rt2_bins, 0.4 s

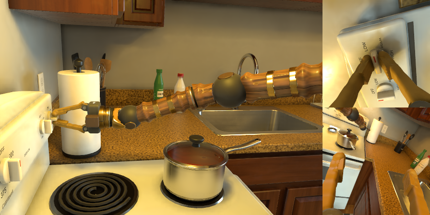R 336 -127 291, 18 98 -7, 98 -17 14, 100. L 367 915 180, 6 100 0, 2 -1 -100, 9. Camera -371 763 407, 95 -20 -26, -19 -98 4

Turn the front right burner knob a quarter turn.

0 128 128 128 128 128 128 0 128 128 128 128 128 128 165
